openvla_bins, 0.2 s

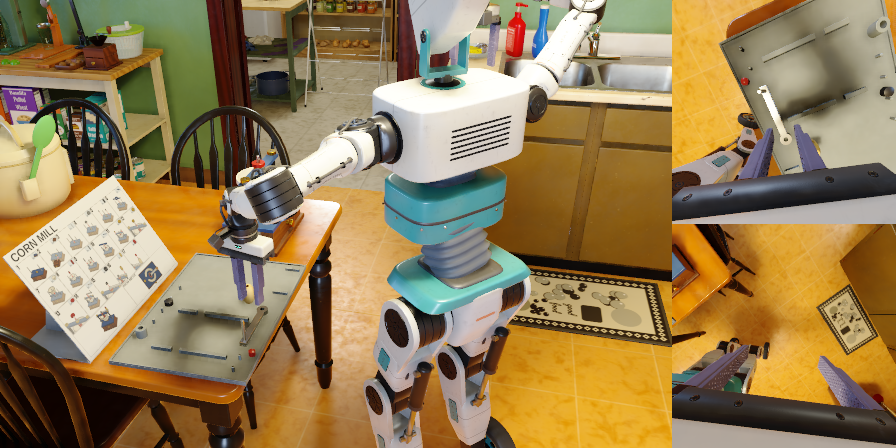R 397 -459 1853, 3 87 49, 86 -27 43, 128. L -203 172 1525, 3 87 49, -88 -21 42, 38. Base. Camera 1732, -3 -87 -49

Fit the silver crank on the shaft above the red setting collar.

128 128 128 128 128 128 255 129 143 119 128 105 115 75 128 128 128
